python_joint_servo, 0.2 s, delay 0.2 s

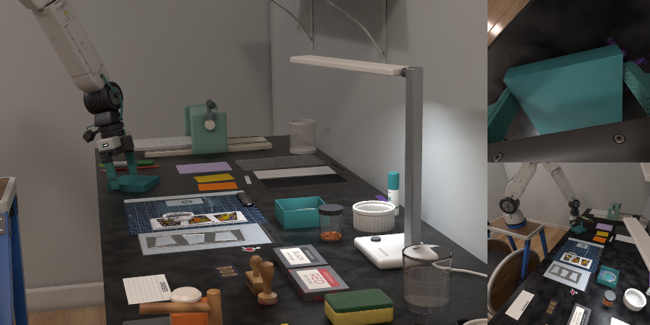R joints 59 36 115 -25 25 82, 487 -524 17, -10 -18 -98, 89 -46 0, 110. Camera -1642 -454 519, 96 -18 -22, -19 -98 -3
arm.servo_j([1.027, 0.629, 2.012, -0.444, 0.428, 1.424])
arm.gripper.move(0.110)

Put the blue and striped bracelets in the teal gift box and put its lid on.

arm.servo_j([1.028, 0.630, 2.013, -0.444, 0.425, 1.415])
arm.gripper.move(0.106)
